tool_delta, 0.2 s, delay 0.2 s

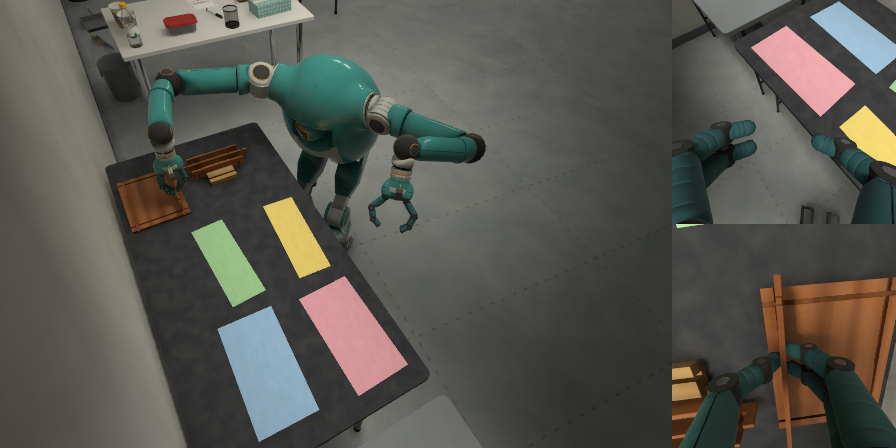R -516 1072 996, -6 100 -5, -89 -8 -46, 0, tips 0 -9 145, 12 7 146, -12 7 146. L 197 948 750, -13 82 -56, -98 0 22, 56, tips 0 37 134, 12 -36 136, -12 -36 136. Base. Camera 1136, 3 78 62, 100 -4 0

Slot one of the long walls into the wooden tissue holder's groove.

R500500503500500500500t500529482i500476487m500476486 L500500500t500501500i500500499m500500500 B500500500
